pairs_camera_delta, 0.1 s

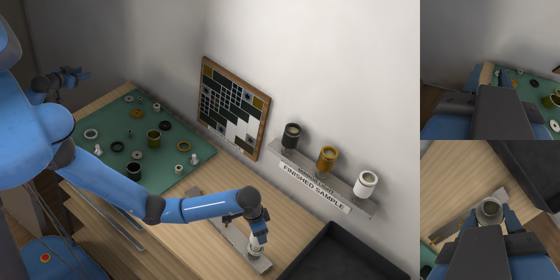R 165 312 1651, 21 60 77, 29 72 -64, 57. L -527 -280 2044, 53 -32 79, 81 46 -35, 42. Base. Camera 1573, 8 -68 -73

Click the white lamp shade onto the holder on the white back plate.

R: position x=+0 y=+3 z=+3 grip=-13 | L: position x=+0 y=+0 z=+0
